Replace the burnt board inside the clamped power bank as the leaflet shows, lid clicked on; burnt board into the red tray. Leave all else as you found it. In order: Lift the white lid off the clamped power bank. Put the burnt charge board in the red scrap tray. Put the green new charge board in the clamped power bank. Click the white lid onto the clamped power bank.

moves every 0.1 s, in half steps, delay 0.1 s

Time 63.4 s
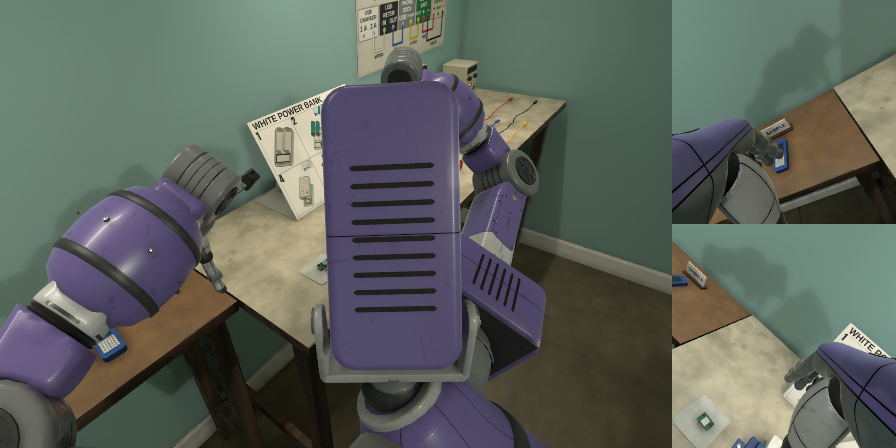C535 R500595440500600500412500548096t515488623i521606624m504606625r487607622e575598419 L434602366500600500588500452096t515512623i521394624m504394625r487393622e427575288

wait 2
Li501500500r500511501
Li502500500m501500500r500542494
Li502500500m502500500r502563467
Lr503549448
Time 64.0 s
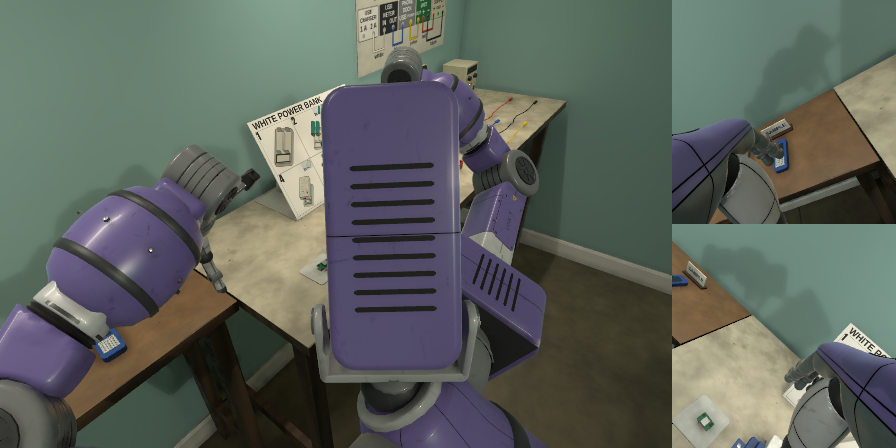C535 R500595440500600500412500548096t515488623i521606624m504606625r487607622e575598419 L434602366500600500588500452096t515512623i523395624m505394625r487425619e427575288

Lr502521457
Lr501502478
Lr500500492
Lr500500497
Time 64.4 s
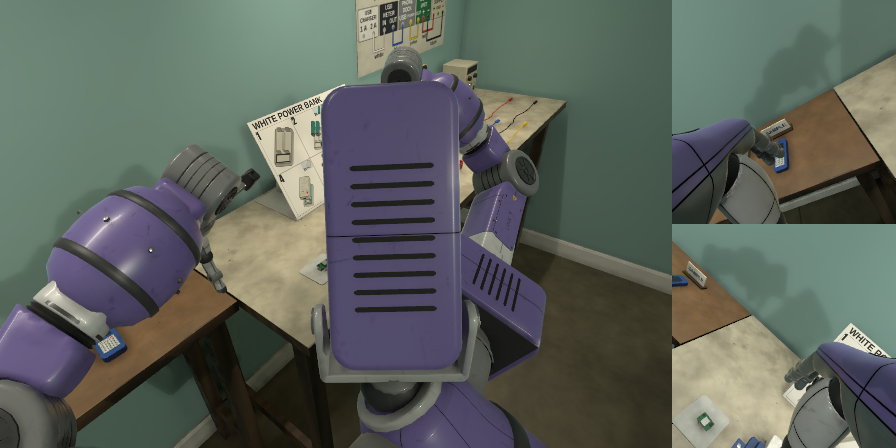C535 R500595440500600500412500548096t515488623i521606624m504606625r487607622e575598419 L434602366500600500588500452096t515512623i523394624m506394625r490460568e427575288

Rm500498500
Ri498500500m500481499r500489501
Ri496500500m500456485r500458494
Ri495500500m502446462r502437467
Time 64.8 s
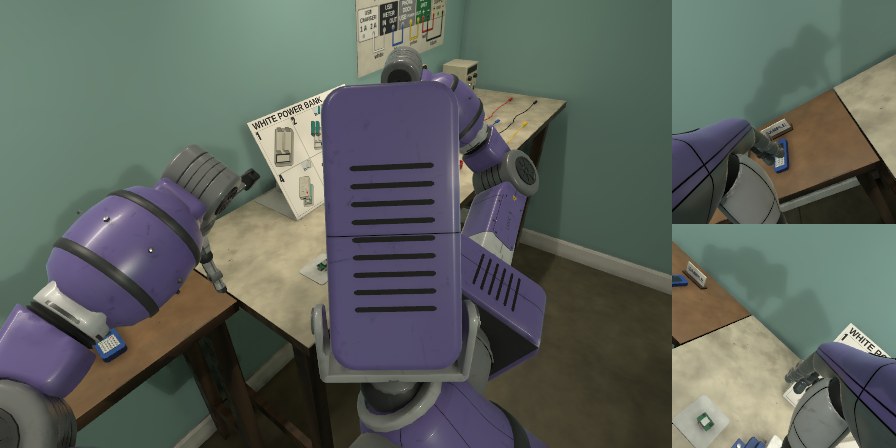C535 R500595440500600500412500548096t515488623i520606624m504593625r487598623e575598419 L434602366500600500588500452096t515512623i523394624m506394625r490460566e427575288

Rm502461457r503451448
Ri498500500m502484470r502480459
Rr501497481
Rm500499494r500499493
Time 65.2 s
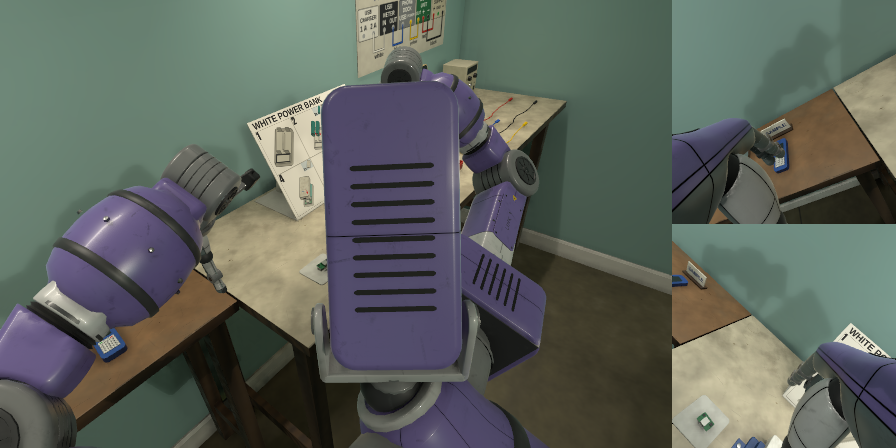C535 R500595440500600500412500548071t515488623i516605624m506544579r490540572e575598419 L434602366500600500588500452096t515512623i523394624m506394625r490460566e427575288

Ri500499500m500500496r500500495 Li500502501
Rt500506501i500494501 L496506499500508500500t500494501i500509501m500506500
Rt500511501i500489501r500501498 L489516498500518500500t500489501i500514501m500512500
Rt500512501i500486498 L478530493500534500500t500488501i501511500m500512500
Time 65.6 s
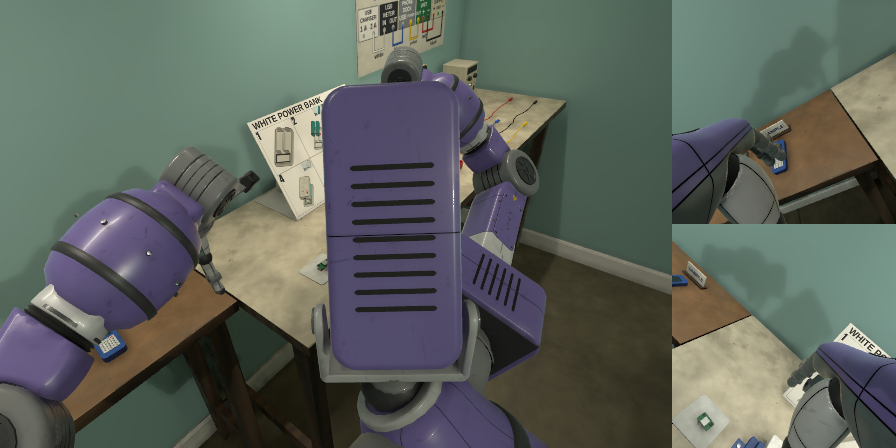C535 R500595440500600500412500548066t515492624i515601625m506544575r490540567e575598419 L434603366500600500586500449093t515508624i523402626m506398625r490460566e426576287

Rt500511499i500486492 L473542491500552500500t500494500i501503500m500505500
Rt500511493i500487484 L471550485500560500500t500495500i500502500m500505500
Rt500513485i500489486 L473552478500560500500t500495501i500503500m500503500r500500499
Rt500510485i501490492 L477552472500562500500t500485501i499509500m500508500r500500497e473566437
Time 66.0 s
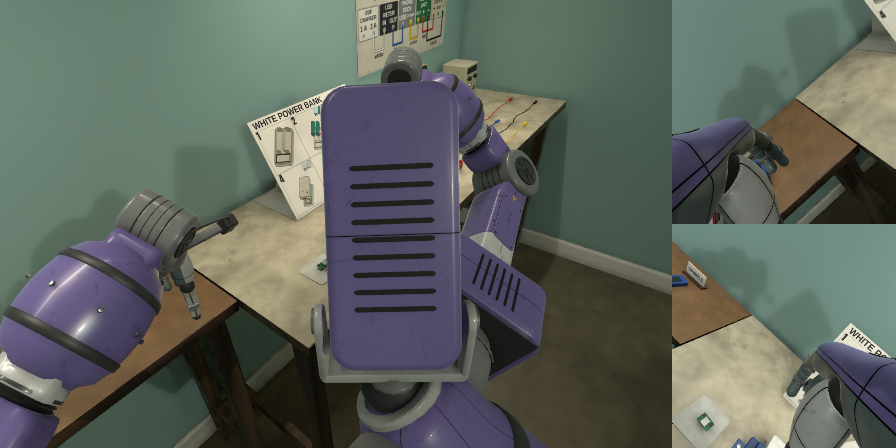C535 R500595440500600500412500548039t515508620i516580612m506544575r490540566e575598419 L428613363500600500561500420074t515498624i524409626m506408625r490460566e419587278

Rt501508489i501497497 L479552467500562500500t500496500i500501500m500502500r500500499e480560435
Ri501497499 L482550462501560497500t500503499i500497500m500499500r500500501
Ri500497500 L481552454499562498500
Rt500502500i500499500 L481550449500562500500
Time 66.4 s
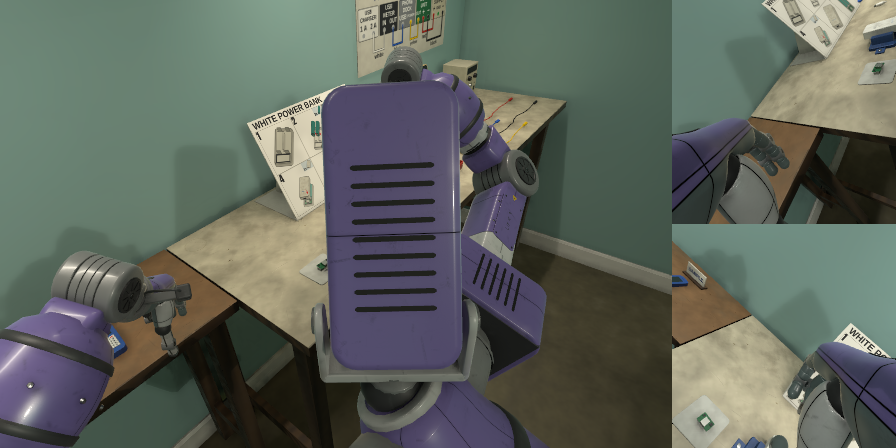C535 R500595440500600500412500547025t517518607i517574607m506544575r490540566e575598419 L424624356500600500518500402068t515494625i524411626m506410625r490460566e414601265

Rt500506499i501495499m500500498r500500499 L482550445500558500500t500502500
Rt500502500i500499500m500499500r500499500 L484542450500548500500
Rt500502499i500497499m500499500r500499500 L488530462500536500500
Rt501508498i501492497m500500498r500501498 L494516479498522501500
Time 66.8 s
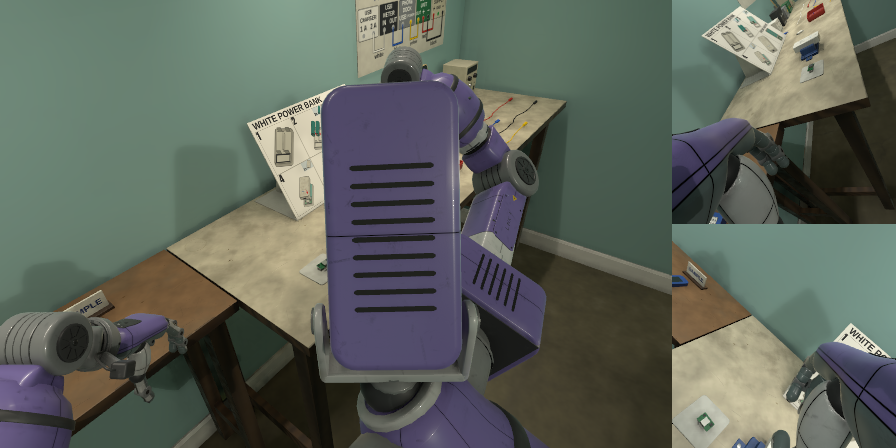C535 R500595440500600500412500547020t516522606i517570607m506543574r490540566e575598419 L420634345500600501478501402072t515497624i524410626m506409625r490460566e414612254

Rt500500501i500501500m500501500r500501500 L497504492
Rt500498501i499504502m500500501
hold
hold
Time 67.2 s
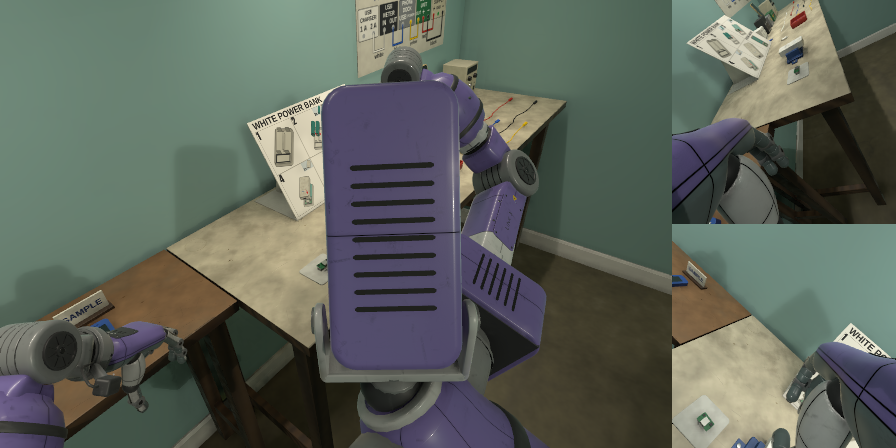C535 R500595440500600500412500548019t517523606i517570608m506543574r490541566e575598419 L420635343500600500472500404072t515497624i524410626m506409625r490460566e415614252

R500502500
R499510503498496501500
R493524505494490500500
R488540507488482502500e490534512
R481554505486476503500e485548516
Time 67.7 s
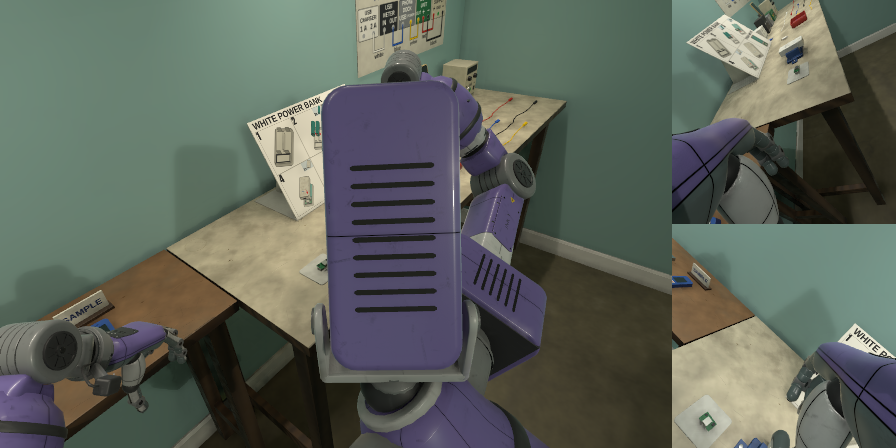C535 R499598440500600498410501544020t517522606i517571608m506543574r490541566e574601420 L420635343500600500472500404072t515497624i524410626m506409625r490460566e415614252

R466564500484466504500e470562522
R449572489482458504500e453570528
R432574476483450506500e437570527
R412572458486440509500e418570526 L500502500e500498500
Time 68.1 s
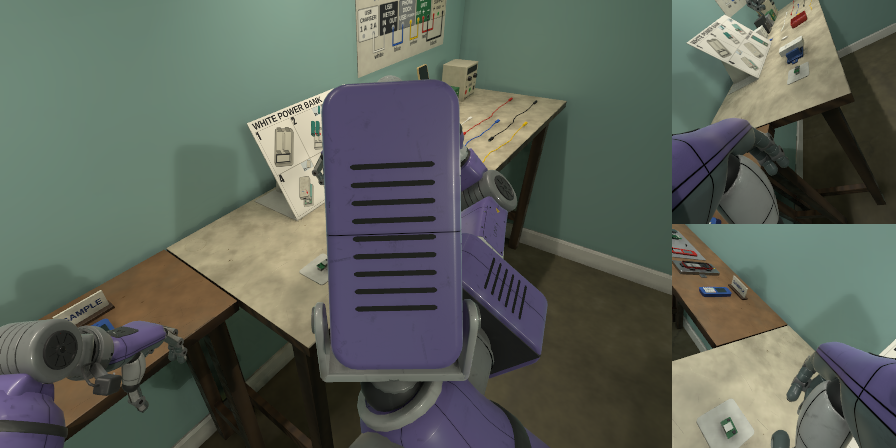C535 R492611440499599486402502521020t517522606i517571608m506543574r490541566e567613425 L420635343500600500472500404072t515497624i524410626m506409625r490460566e415614252

R396560438491434512500e401560521 Le501494496
R388548420496430512500e390542514
R386536403500426513500e377528509
R390522391505424513500e377512500
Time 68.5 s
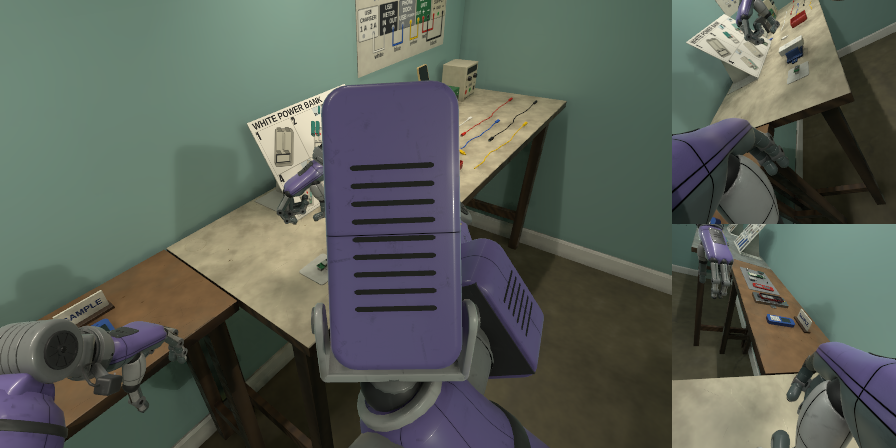C535 R470625426501598479404495472020t517522606i517571608m506543574r490541566e546626430 L420635343500600500472500404072t515497624i524410626m506409625r490460566e415613252

R397512382509426512500e376496492
R413504383512432510500e388482484
R430500389512438510500e401474479
R444498399514446510500e415470476
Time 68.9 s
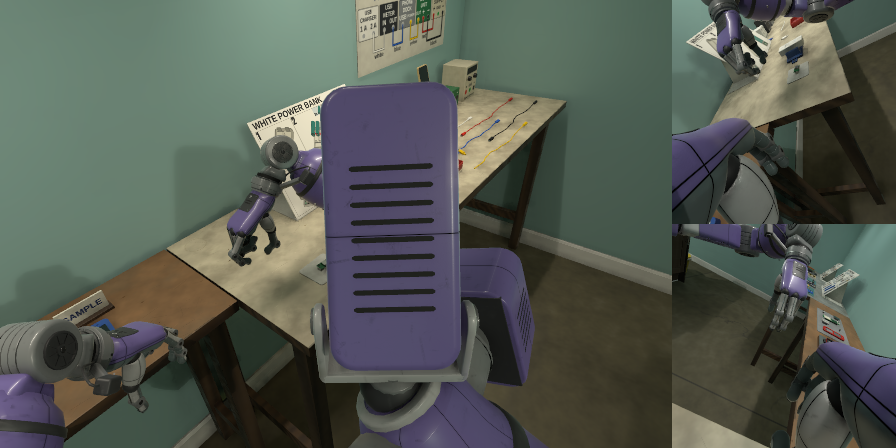C535 R448628402504599486435492425020t517522606i517571608m506543574r490541566e519626428 L420635343500600500472500404072t515497624i524410626m506409625r490460566e415613252

R458498413514454508500e427466475
R472498434513464506500e448472479
R482498456508476505500e464482483
R491498476505488502500e484492491
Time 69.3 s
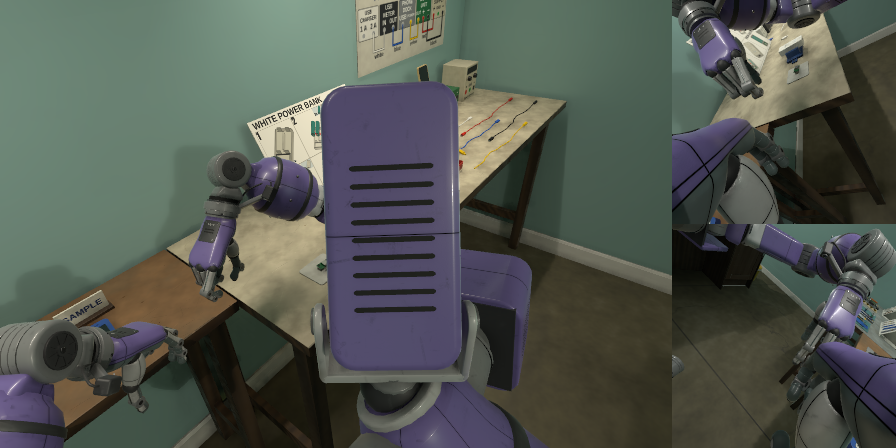C535 R438628383501600498467499406020t517522606i517571608m506543574r490541566e502619423 L420635343500600500472500404072t515497624i524410626m506409625r490460566e415614252

R497500491e495494498
R499500498500498500500
hold
hold
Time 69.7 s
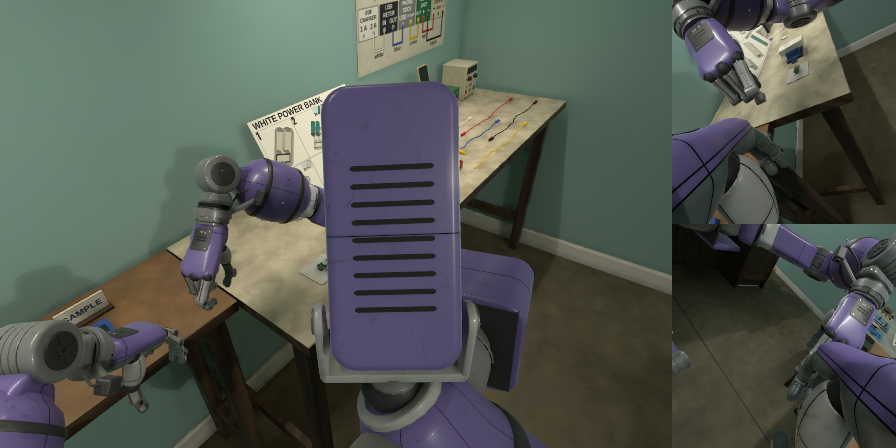C535 R437628380500600500472500404020t517522606i517571608m506543574r490541566e500617421 L420635343500600500472500404072t515497624i524410626m506409625r490460566e415614252

hold
B500498499
B500495497
B501492494
B501488492
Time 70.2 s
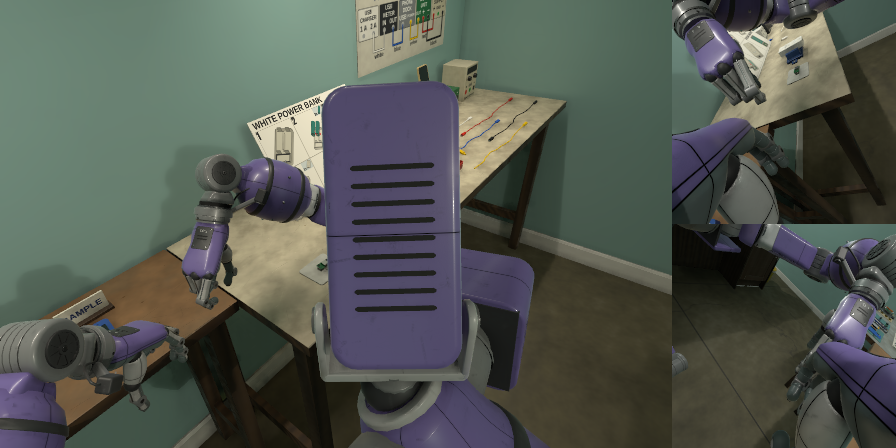C535 R438628381500600500472500404020t517522606i517571608m506543574r490541566e501617422 L420635344500600500472500404072t515497624i524410626m506409625r490460566e415614253

B501484490
B502482488
B502479486
B502476484
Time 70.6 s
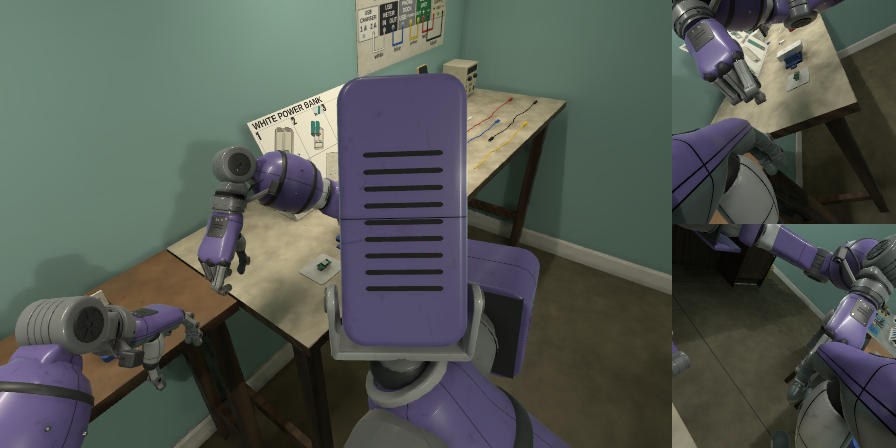C535 R443628390500600500469500405020t517522606i517571608m506543574r490541566e507617429 L424635353500600500469500405072t515497624i524410626m506409625r490460566e416614263

B502473483
B502471481
B502469479
B502466478
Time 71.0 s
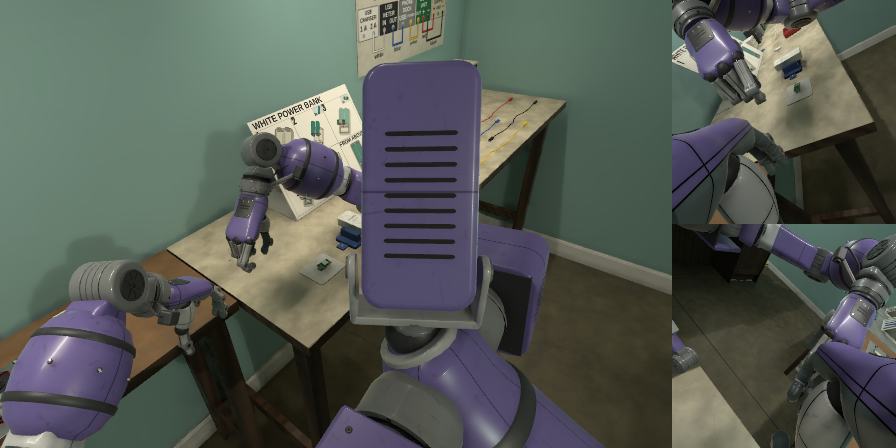C535 R452628405500600500464500407020t517522606i517571608m506543574r490541566e518617441 L432635370500600500464500407072t515497624i524410626m506409625r490460566e419614280

B502464477
B503464477
B503462475
B502462475
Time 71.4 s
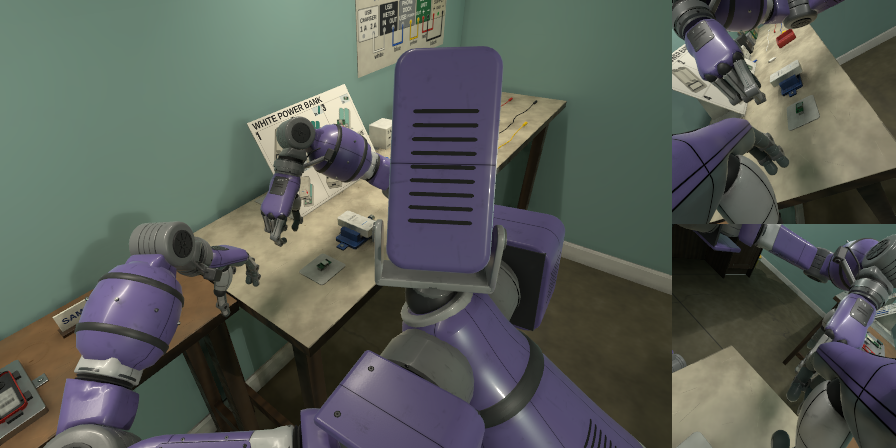C535 R467628424500600500458500409020t517522606i517571608m506543574r490541566e535617456 L444635391500600500458500409072t515497624i524410626m506409625r490460566e425614302

B502462475
B503461474
B503461474
B502462475
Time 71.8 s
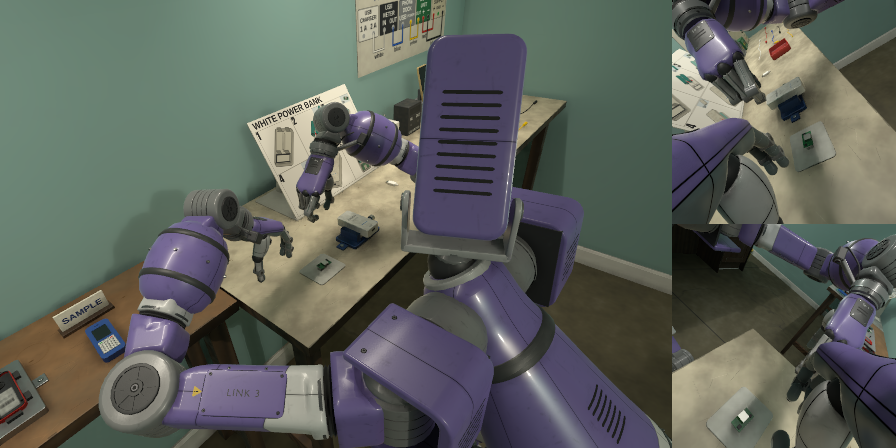C535 R484627444500600500451500413020t517522606i517571608m506543574r490541566e555617470 L458635412500600500451500413072t515497624i524410626m506409625r490460566e433614326

B502463476
B502463476
B503465477
B503467478
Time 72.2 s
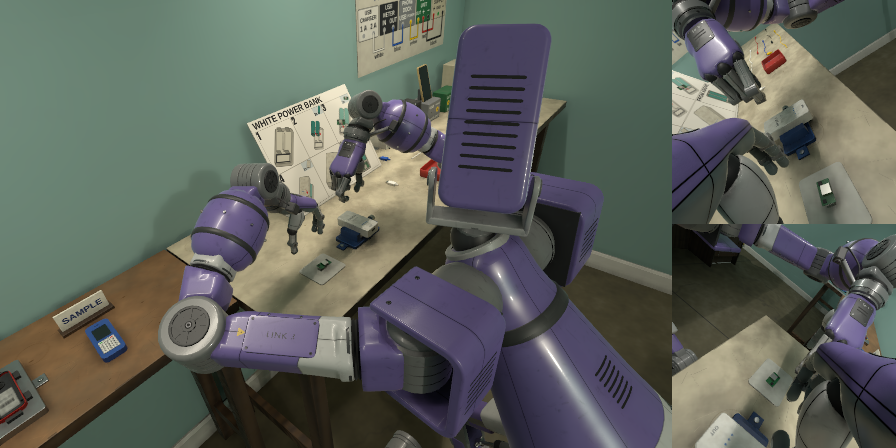C535 R502628463500600500444500417020t517522606i517571608m506543574r490541566e575617483 L475635433500600500444500417072t515497624i524410626m506409625r490460566e442614348

R499500498 B502469479
B502471481
B502473483
B502476484
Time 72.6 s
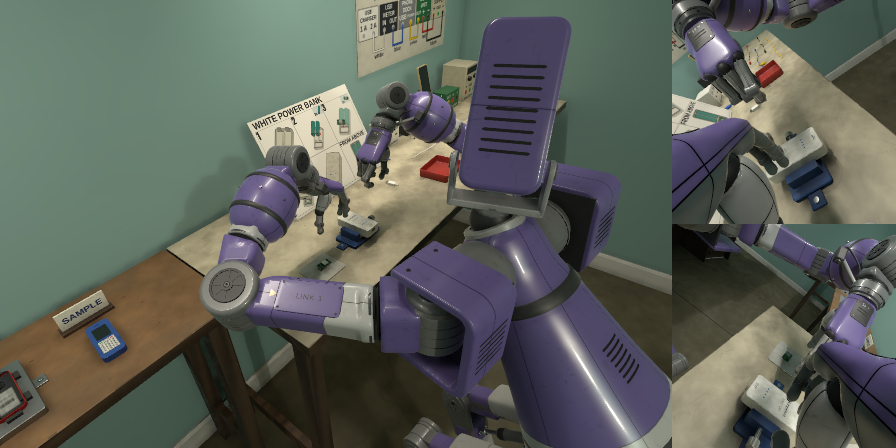C535 R518628477500600500439500421020t517522606i517571608m506543574r490541566e592617493 L489635449499600500439500421072t515497624i524410626m506409625r490460566e451614366

B502480486
B501482488
B501485491
B501488493
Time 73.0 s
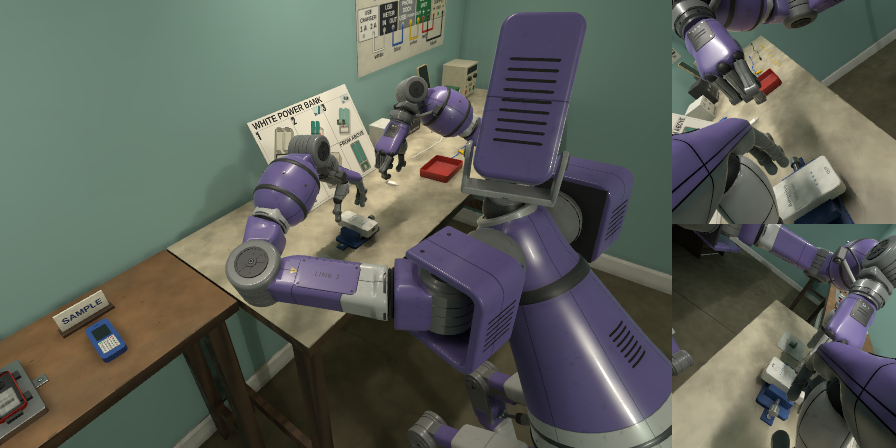C535 R530628486500600500436500423020t517522606i517571608m506543574r490541566e604617499 L499635460500600500436500423072t515497624i524410626m506409625r490460566e458614379

B501492495
B500496497
hold
hold
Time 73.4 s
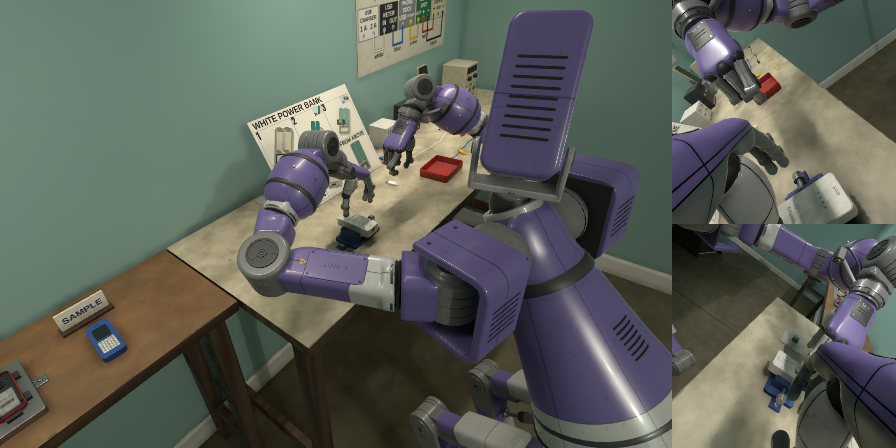C535 R535628490500600500435500424020t517522606i517571608m506543574r490541566e609617501 L504635464500600500435500424072t515497624i524410626m506409625r490460566e461614383

hold
hold
hold
hold
L500516500t500495500i500503500m500504500
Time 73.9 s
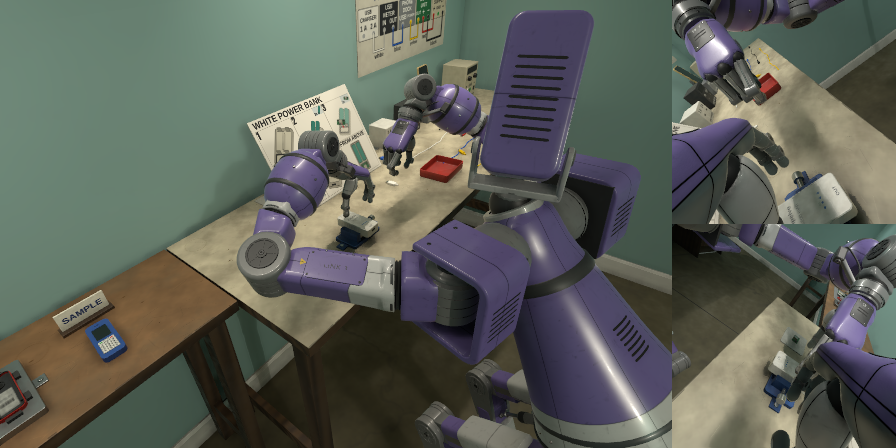C535 R535628490500600500435500424020t517522606i517571608m506543574r490541566e609617501 L504635463500600500435500424072t515497624i524410626m506409625r490460566e461614383

L499530503i500504500m500505500
L499538503t500495500i500504500m500505500
L499540503t500495500i500504500m500505500
L498534501i500504500m500505500
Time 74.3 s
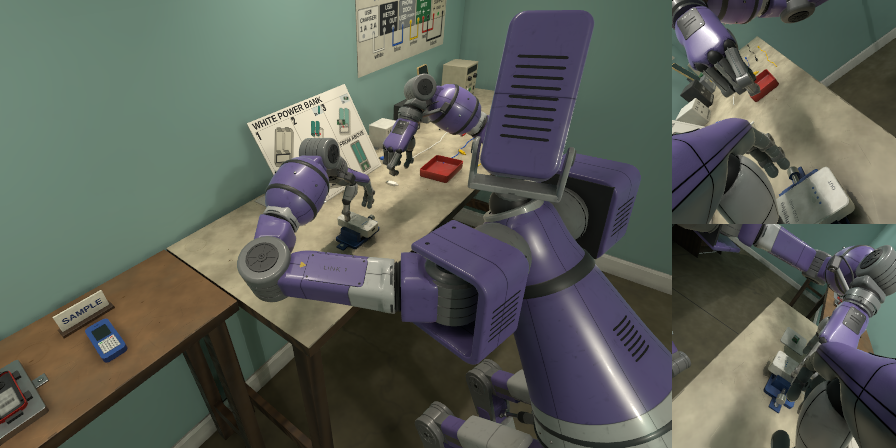C535 R535628490500600500435500424020t517522606i517571608m506543574r490541566e609617501 L503640464500600500434500424063t515492624i524413626m506414625r490460566e461616383

L500528500t500496500i500504500m500505500
L500520500t500496500i500504500m500505500
L500512500t500496500i500505500m500505500
Lt500496500i500505500m500505500
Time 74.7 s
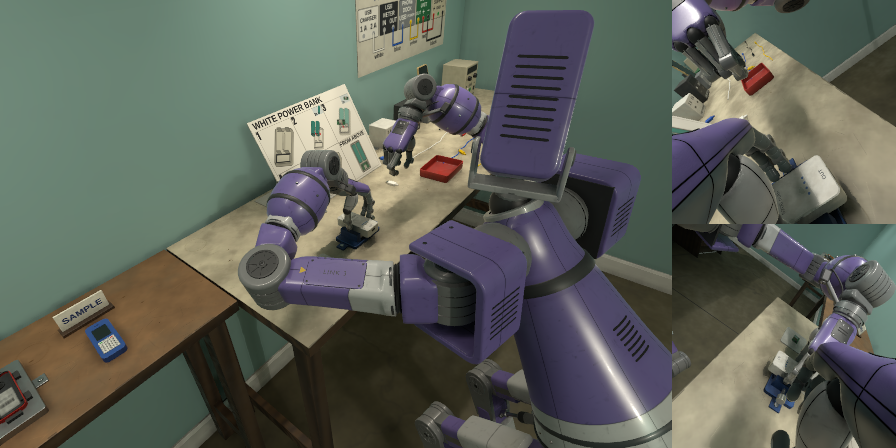C535 R535628490500600500435500424020t517522606i517571608m506543574r490541566e609617501 L503647464500600500434500424053t515487624i523418626m506420625r490460566e461620382

Lt500496500i500505500m501505500
L500502500t500496500i500505500m501500500
Lt500501500i500506500
Lt500491499i500504499m500505499r500500499
Lt502474494i499512497m499514496r500500497
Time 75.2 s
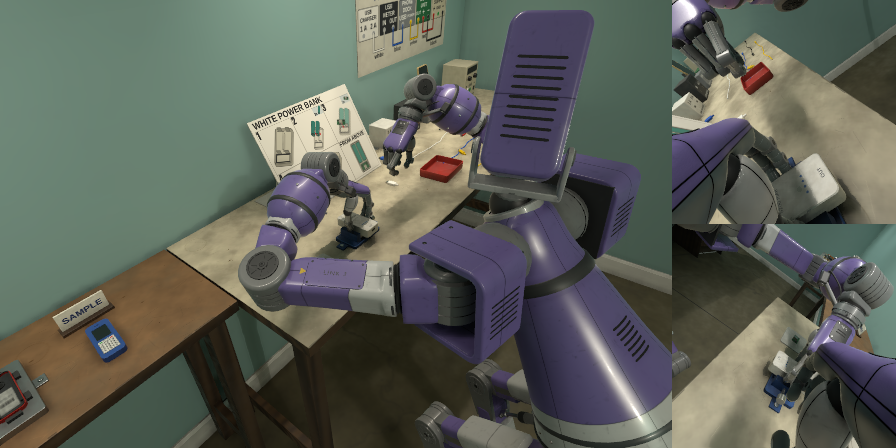C535 R535628490500600500435500424020t517522606i517571608m506543574r490541566e609617501 L503647464500600500435500424046t515485625i524425626m507423625r490460566e461620381

Lt504459486i498520495m499520493
Lt504456484i498522494m499521492r500500497
Lt504456483i498524493m499523491r500500497
L500496500
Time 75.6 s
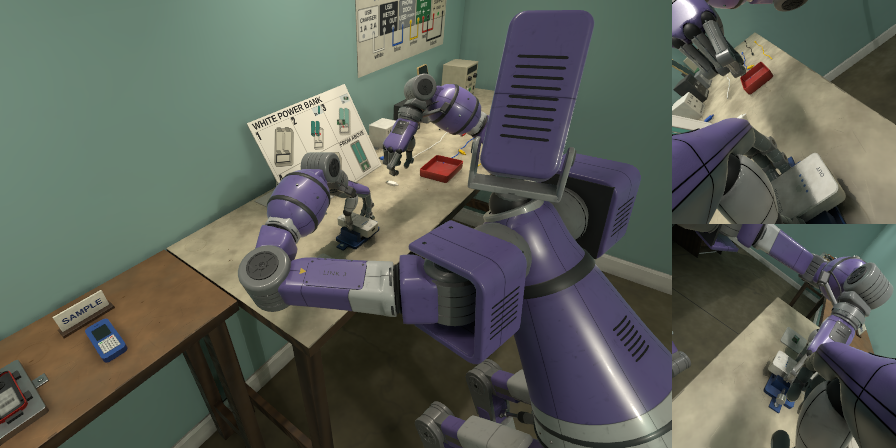C535 R535628490500600500435500424020t517522606i517571608m506543574r490541566e609617501 L503648464500600500435500424041t515482624i524425625m506425625r490460562e461620381

L500494500m499523492r500500497
L500490500
L500486500r500499497
L500484500
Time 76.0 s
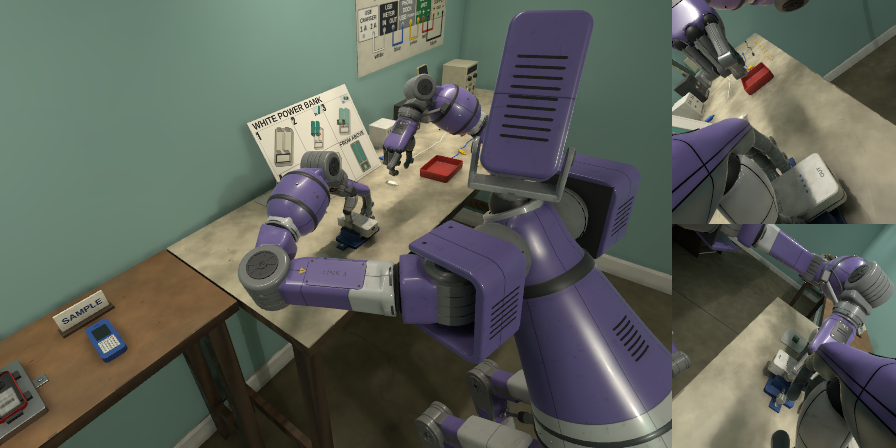C535 R535628490500600500435500424020t517522606i517571608m506543574r490541566e609617501 L503646464500600500435500424041t515482624i524426625m506425625r490460559e461620382

L500484500
L500480500t505456483r500499499
L499472498
L495462493
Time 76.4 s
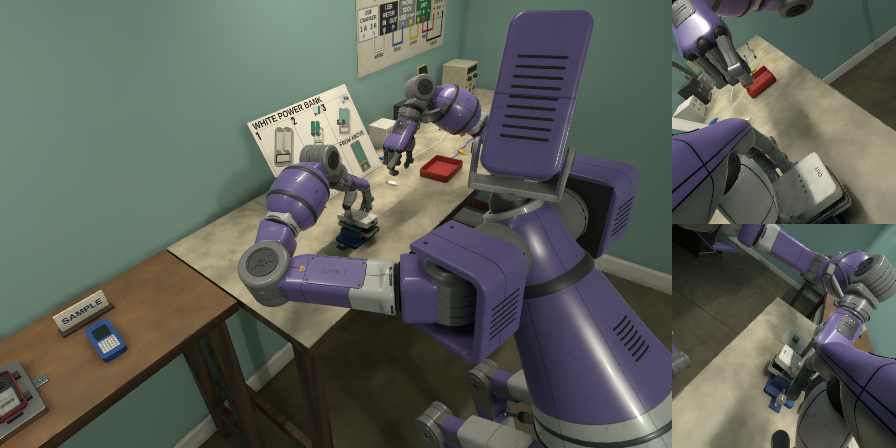C535 R535628490500600500435500424020t517522606i517571608m506543574r490541566e609617501 L503642464500600500435500424041t515482624i525426625m506425625r490458557e461618382

R499500498 L488456483r500499499e496472484
R490506489 L469462456e491478452
R478512474 L451476429
R463518458 L438488412
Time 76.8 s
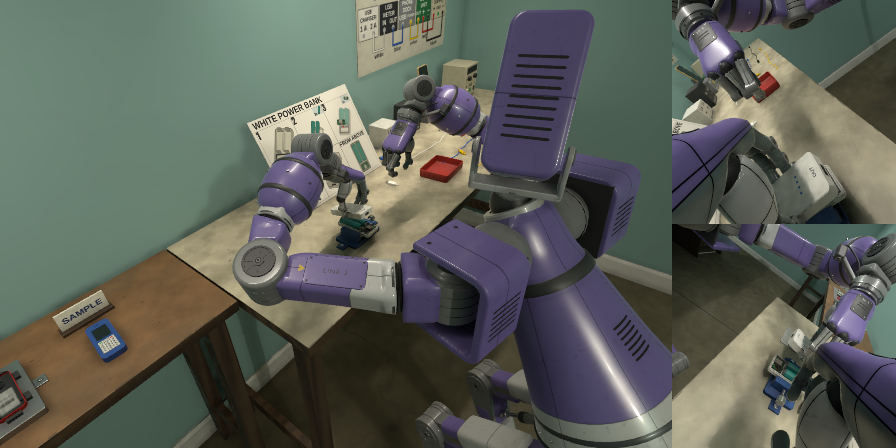C535 R533629488500600500435500424020t517522606i517571608m506543574r490541566e609617501 L499634457499600500435500424041t515482624i525426625m506425625r490457556e460614378

R454522449 L435494409
R446528441 L437498408
R443530436 L437498408
R441530432 L434498407
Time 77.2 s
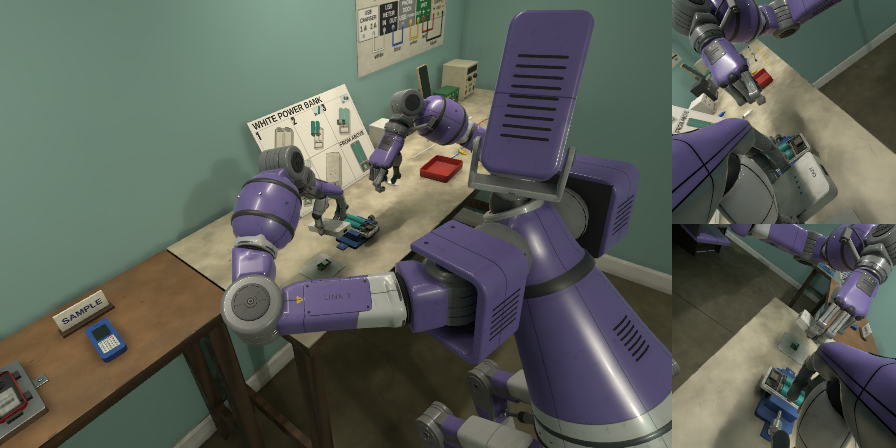C535 R523634476501600500435500424020t517522606i517571608m506543574r490541566e601620500 L485633437500600501435500424041t515482624i525426625m506425625r490457556e459615357

R443528438e453506487 L435498409
R453524447 L438498412
R461520457 L438496412
R471514466 L443498421
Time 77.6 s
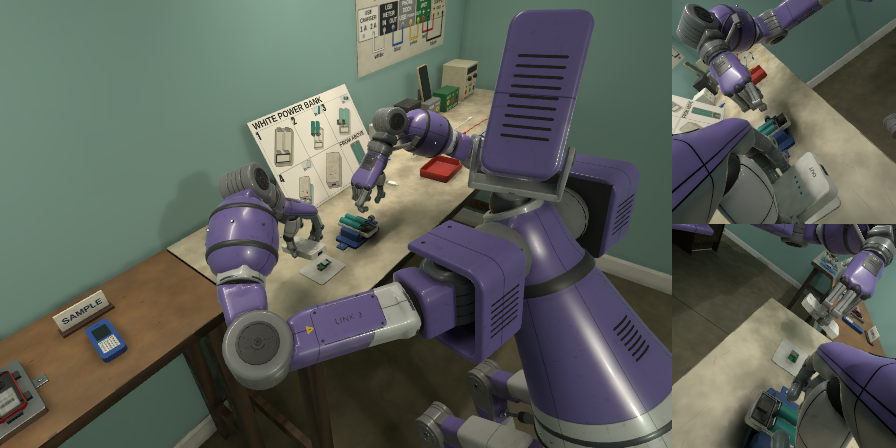C535 R511640464501600500435501424020t517522606i517571608m506543574r490541566e591622497 L471632418500600501435500424041t515482624i525426625m506425625r490457556e464614338

R479510478 L453498434t506456482
R491506488 L466500453
L478498468
R500500500 L488498483
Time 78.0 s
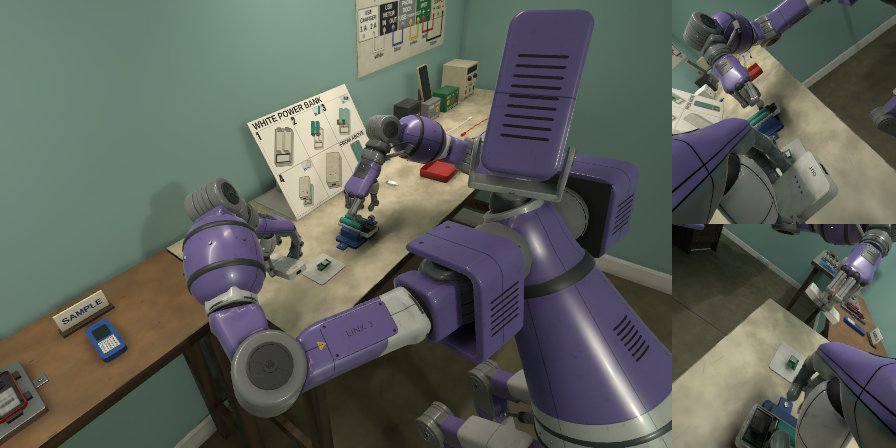C535 R508641459500600500435500424020t517522606i517571608m506543574r490541566e586623496 L462632405500600500435500424041t516482624i525426625m506426625r490457556e469613327

L496500495
hold
hold
R505514496t500503500i500497500
R511530490t501505500i501495500
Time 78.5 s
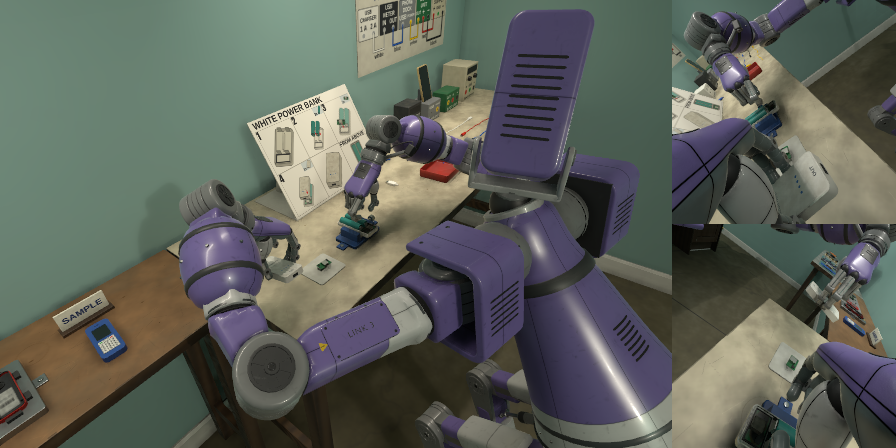C535 R508641459500600500435500424020t517522606i517571608m506543574r490541566e586623496 L461631403500600500434500424041t516482624i525426625m506426625r490457556e469613326

R511538490i501495500
R509536495i501495500
R503528497t500502500i500495500
R499518498i500495500
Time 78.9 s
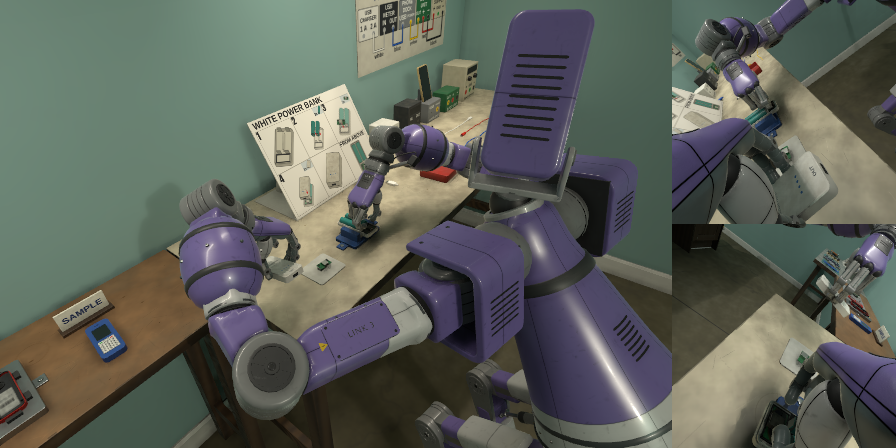C535 R510649458500600500435500424012t517527606i518566608m506543574r490541566e589628496 L461631403500600500434500424041t516482624i525426625m506426625r490457556e469613326

R500510500t500503500i500495500
Rt500503500i501494500
Rt500504500i501494500
Rt500504500i501494500
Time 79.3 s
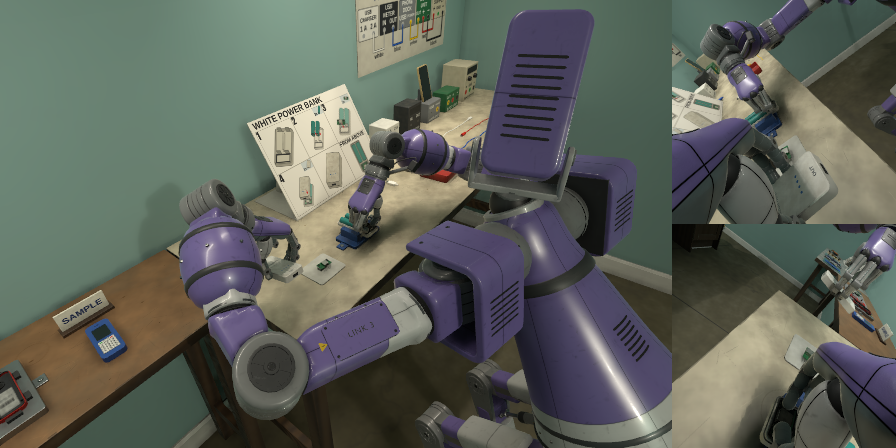C535 R510651457500600500435500424006t517530607i518559608m506543574r490541566e589629496 L461631403500600500434500424041t516482624i525426625m506426625r490457556e469613326

hold
Rt500501499i500498498
Rt501503497i501496496m500500497r500500498
Rt501505496i501494495r500500497
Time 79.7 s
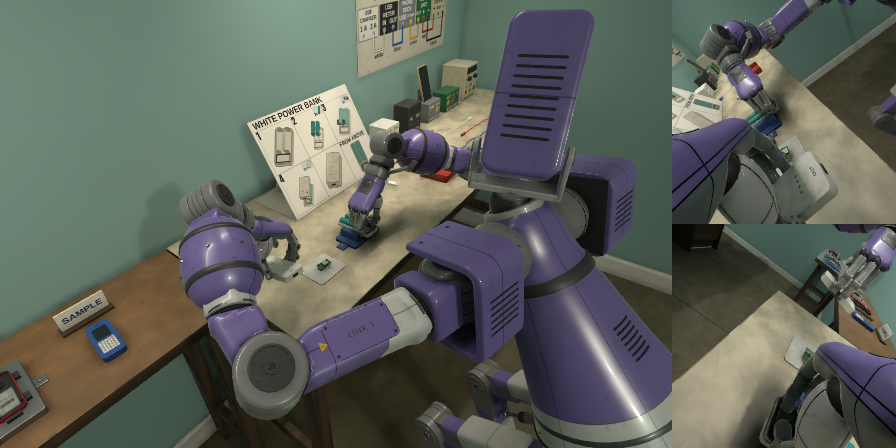C535 R510651457500600500435500424003t517532607i519556609m506543574r490541566e589629496 L461631403500600500434500424041t516482624i525426625m506426625r490457556e469613326

Rt500505497m500500497r500500497
Ri501492496m500500497r500500497
R500498500m500500497r500500497
R500484500m500500497
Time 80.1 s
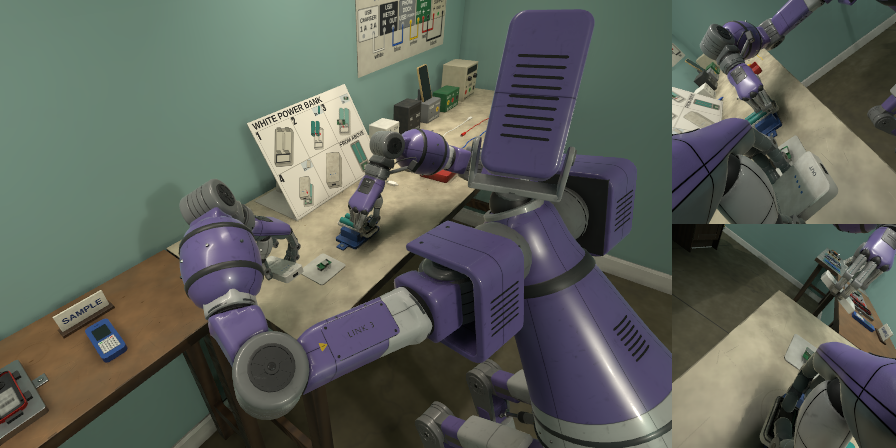C535 R510651457500600500435500424002t518533606i518557608m506543570r490541562e589629496 L461631403500600500434500424041t516482624i525426625m506426625r490457556e469613326

R501466504t500505497m500500497r500501497
R512450517e507468508
R525444533500502500500m500500497r500501497e524466513
R545464558500510500500e551482518
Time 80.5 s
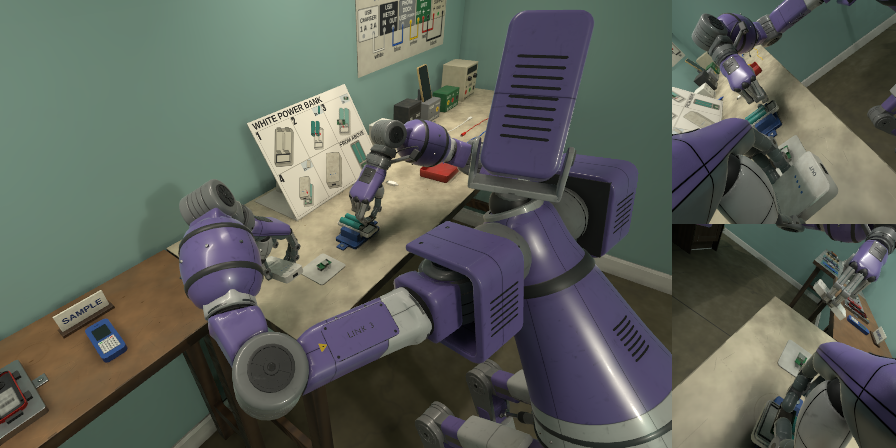C535 R512643460500600500434500424002t518533606i518557609m506543566r490542558e589625497 L461632403500600500435500424041t516482624i525426625m506426625r490457556e469613326

R560490576500516500500e573500518
R566504589500520500500m500501498r500501499e586508515
R566508587500520500500e584506510
R566508587500520500500e583504506
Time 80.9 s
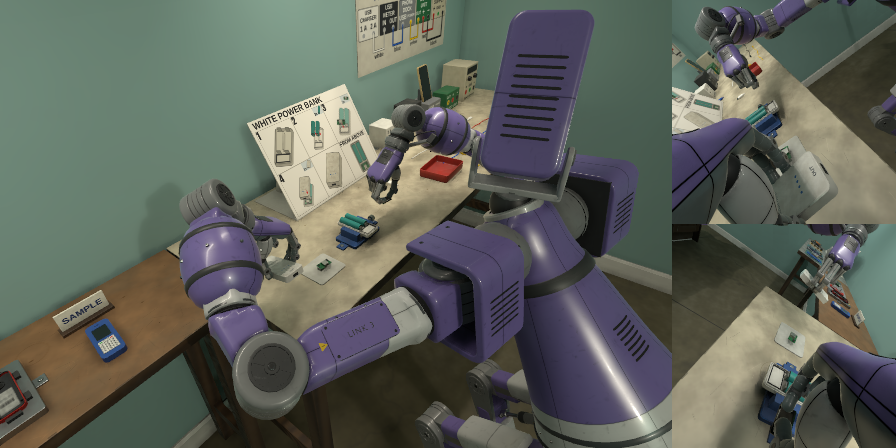C535 R524640477500600500426500433002t518533606i518557609m506544563r490543556e604624500 L461631403500600500435500424041t516482624i525426625m506426625r490457556e469613326

R566508587499520498500
R564506587499520498500
R565506585500518500500
R565506585500518500500
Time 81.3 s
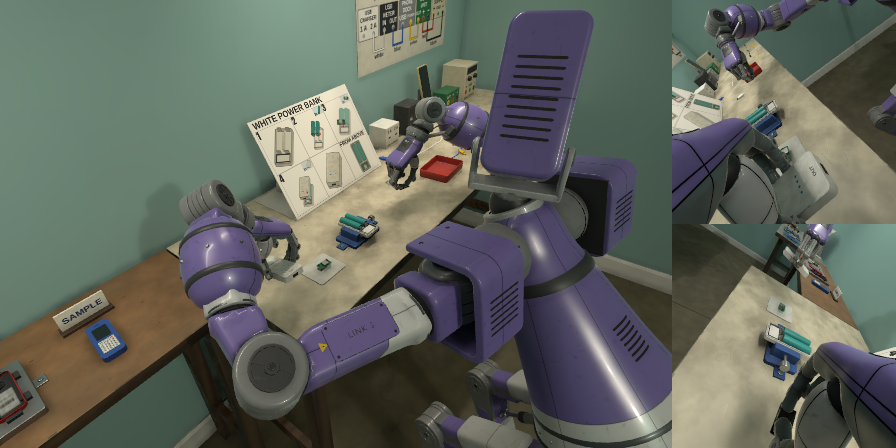C535 R539642496500600500416499445002t518533606i518557609m506544563r490543556e621625501 L461631403500600500435500424041t516482624i525426625m506426625r490457556e469613326

R565506585501520497500 Lt505456483i496525493
R564508587501520497500e550490490
R564506587500520500500
R566506587500520500500
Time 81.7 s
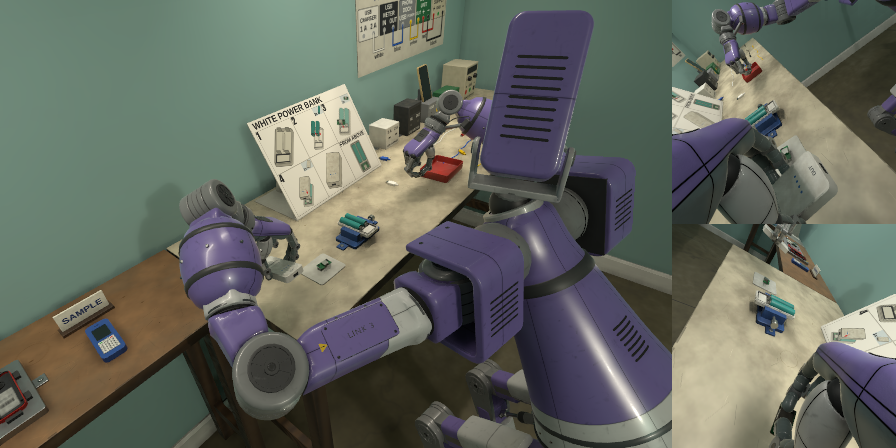C535 R553644515500600500409500458002t518533606i518557609m506544563r490543556e633624499 L461632403500600500435500424041t516482624i523425625m506426625r490457556e469613326

R565508585502520499500
R566506587502520499500
R562506584502520499500
R557506575501516497500
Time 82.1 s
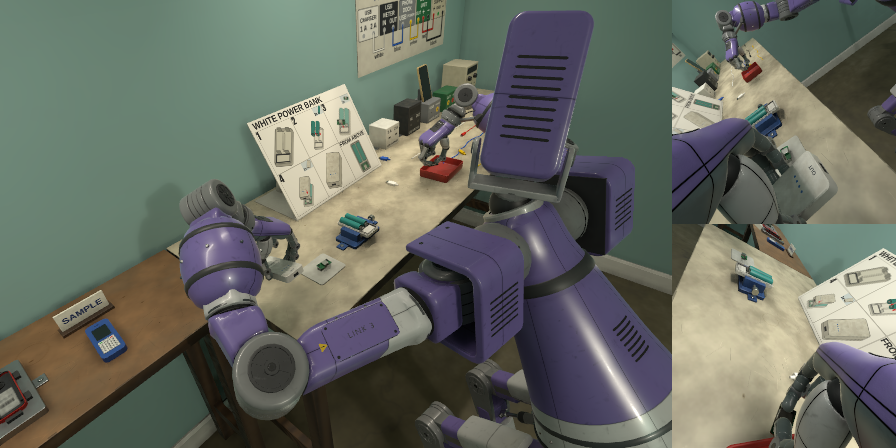C535 R567645534499600500404499472002t518533606i518557609m506544563r490543556e639623497 L461631403500600500435500424041t516482624i523425625m506426625r490457556e469613327

R546504562502514499500
R534502545502510499500e497488503 Lt503456483i498524494
R522502530500506500500e498488501
R510502516500504500500
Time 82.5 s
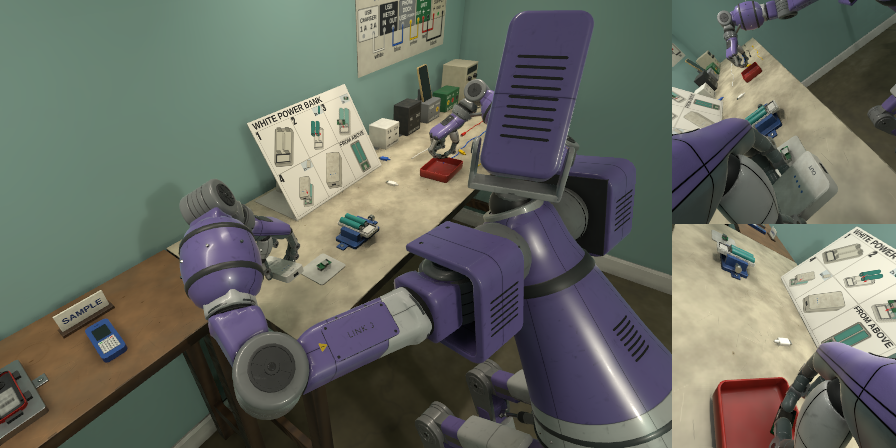C535 R577646546500600500402500481002t518533606i518557609m506544563r490543556e639622497 L461631403500600500435500424041t516482624i523425625m506426625r490457556e469613327

hold
hold
hold
R495518498
